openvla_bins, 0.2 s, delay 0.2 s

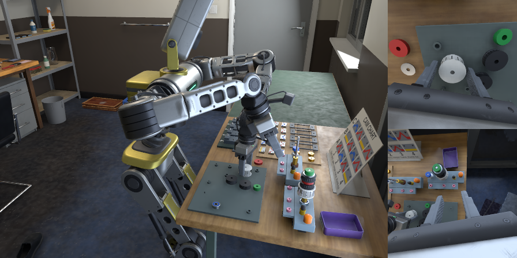R 234 55 866, 48 80 35, -6 43 -90, 38. L 204 155 1228, 2 90 43, -53 37 -77, 61. Base. Camera 703, -2 -90 -43

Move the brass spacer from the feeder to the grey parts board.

128 128 128 128 128 128 88 132 113 120 126 133 126 127 128 128 128
